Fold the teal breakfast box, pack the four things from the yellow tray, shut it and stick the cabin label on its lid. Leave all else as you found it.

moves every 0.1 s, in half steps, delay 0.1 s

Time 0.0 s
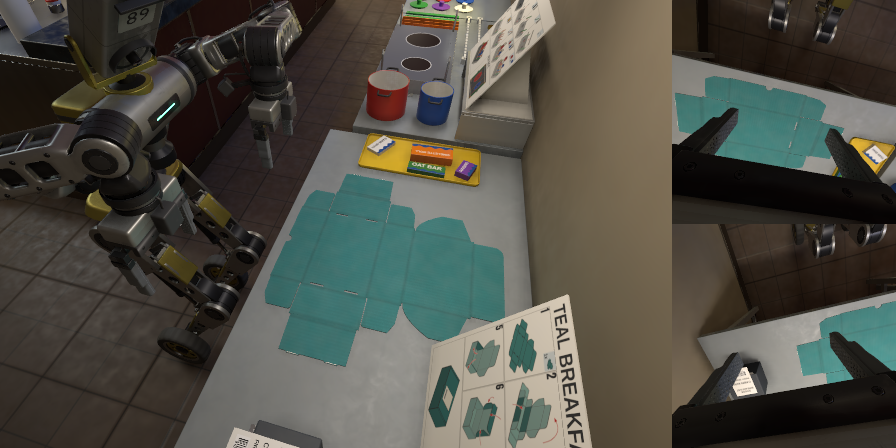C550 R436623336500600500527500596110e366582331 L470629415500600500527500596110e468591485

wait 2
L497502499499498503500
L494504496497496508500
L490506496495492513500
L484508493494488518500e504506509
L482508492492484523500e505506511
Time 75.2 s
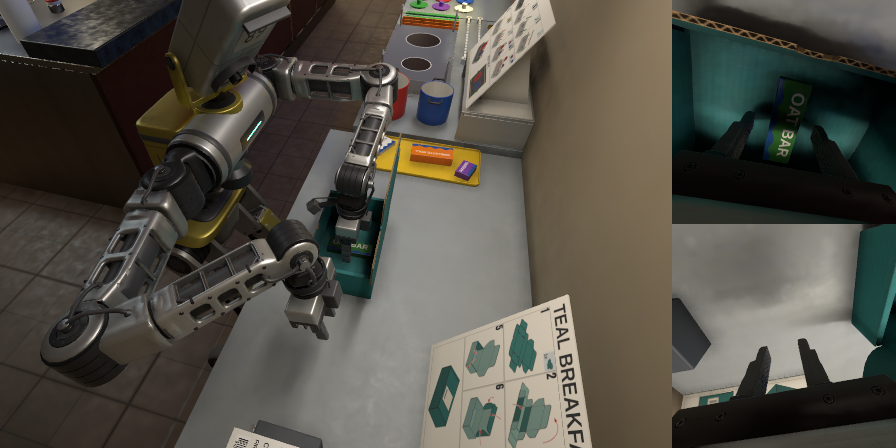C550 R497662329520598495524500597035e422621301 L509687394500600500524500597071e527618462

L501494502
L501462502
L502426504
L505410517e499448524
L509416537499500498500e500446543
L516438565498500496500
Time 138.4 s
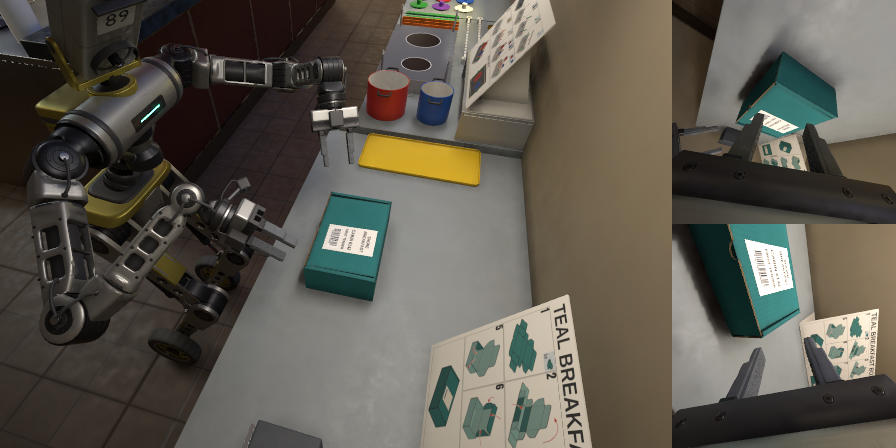C550 R478656368585550483549413490050e385658330 L503652429511579439598500519050e463640518

hold
hold
hold
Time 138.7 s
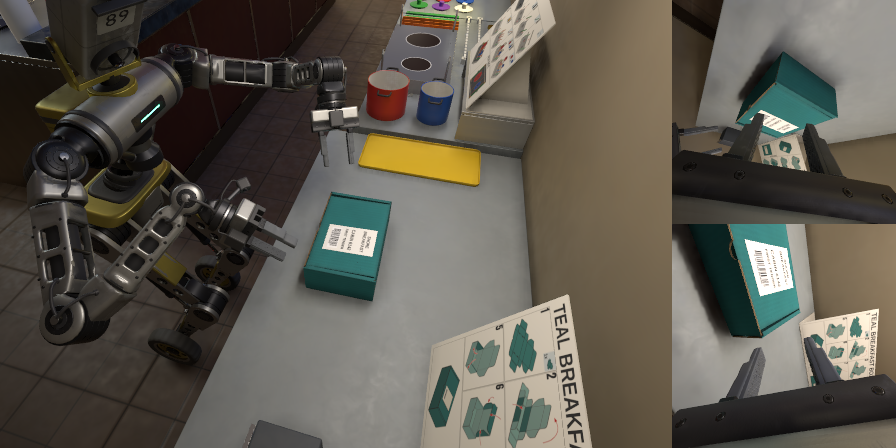C550 R478656368585550483549413490050e385658330 L503652429511579439598500519050e463640518

done
